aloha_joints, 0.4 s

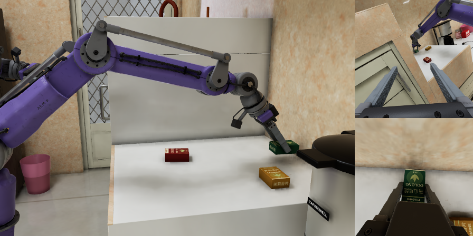R joints 38 43 96 -1 47 13, 562 -681 51, 39 -43 -81, -74 -67 0, 49. L joints 20 -16 114 87 91 60, 307 51 243, 30 -95 -11, -91 -25 -34, 80. Torso joints 210. Camera -371 -925 370, 80 55 -25, 56 -83 0
[0.347, -0.284, 1.993, 1.521, 1.594, 1.046, 1.00, 0.667, 0.748, 1.675, -0.015, 0.818, 0.219, 0.61, 0.210]

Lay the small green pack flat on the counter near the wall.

[0.347, -0.284, 1.994, 1.521, 1.594, 1.046, 1.00, 0.671, 0.763, 1.672, 0.010, 0.815, 0.178, 0.59, 0.210]
